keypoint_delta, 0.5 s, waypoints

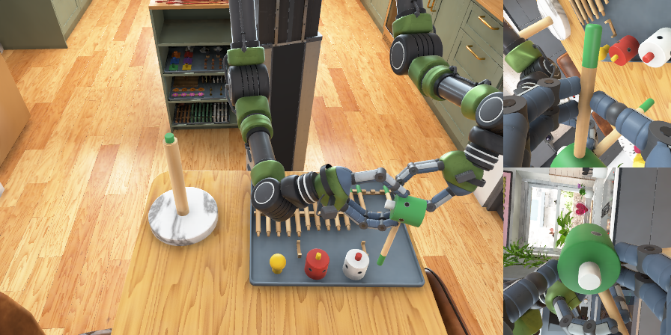R 268 550 472, 94 6 -33, -13 98 -18, 42, tips 0 -29 145, 12 30 146, -12 29 146. L 313 595 541, -85 53 -2, 45 70 -55, 5, tips 0 10 143, 12 -12 146, -12 -12 146. Base. Camera 1762, 0 69 72, 100 0 0

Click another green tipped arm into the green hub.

R503504507497514498501485504t500529489i500474492m500475492 L497495493497495500502502494t500476486i500524489m500523489 B500500500
